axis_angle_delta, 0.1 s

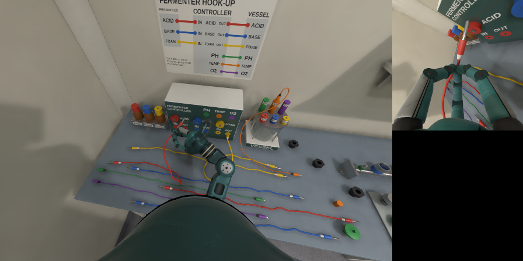R 483 80 181, 59 73 -34, -25 -24 -94, 1, tips 0 -11 154, 6 3 153, -7 4 153. Base. Camera 105 -1 695, 61 -1 -79, -1 -100 0

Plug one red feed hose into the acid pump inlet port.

position: 2.5 2.0 -4.2; rotation: -0.51 0.38 -0.77 1.9; gripper: 2.5; thumb: 0.0 2.5 -1.6; index: -2.9 -1.7 -2.4; middle: 2.6 -1.5 -2.2
base: 0.0 0.0 0.0
